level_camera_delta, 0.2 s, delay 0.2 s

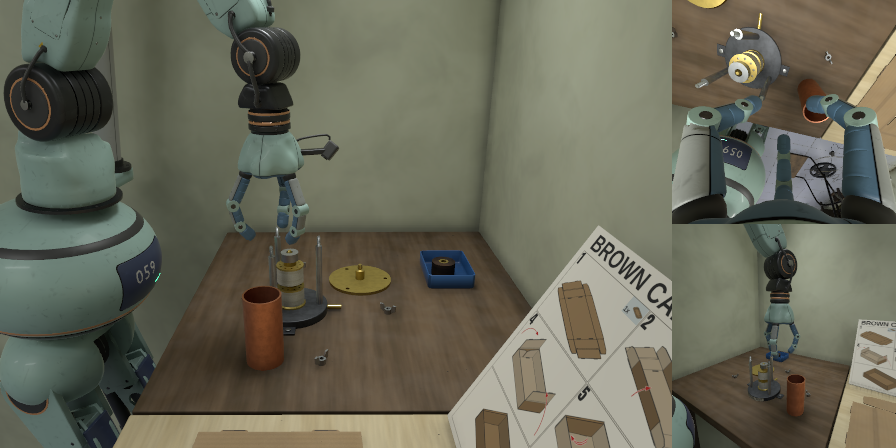R -95 288 756, 0 100 1, -23 1 -97, 58, tips 0 -37 147, 32 19 146, -32 18 146. Camera 1274, 0 35 94, 100 0 0

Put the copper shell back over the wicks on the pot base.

R487541431499533500501t500500500i501501500m500500500
